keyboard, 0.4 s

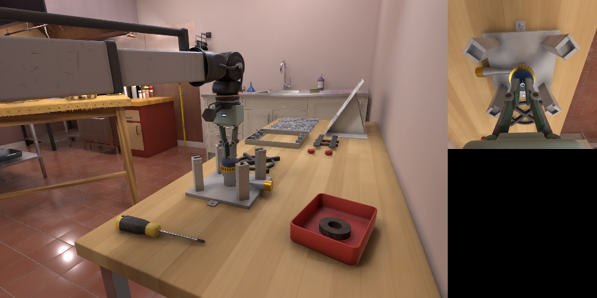R 7 205 650, 0 100 0, -89 0 46, 9. Base. Camera 311, -1 28 96, 100 4 0

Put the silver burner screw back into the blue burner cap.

> f1 x9
